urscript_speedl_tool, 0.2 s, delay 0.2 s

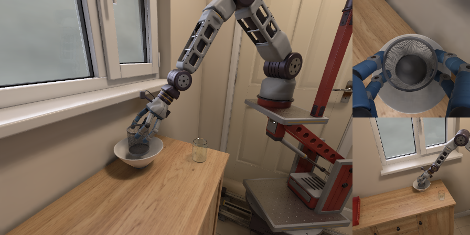R -138 270 551, -60 76 -26, -40 0 92, 71, tips 18 -46 147, 18 41 146, -18 40 146, -18 -43 147. Camera 1213, 0 35 94, 100 -1 0

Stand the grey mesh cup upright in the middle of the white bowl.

speedl(in_tool([-0.041, 0.000, 0.049, 0.00, 0.00, 0.00]), a=5)
rq_move(142)
set_thumb([0.000, 0.000, 0.000])
set_index([0.000, 0.000, 0.000])
set_middle([0.000, 0.000, 0.000])
set_ring([0.000, 0.000, 0.000])
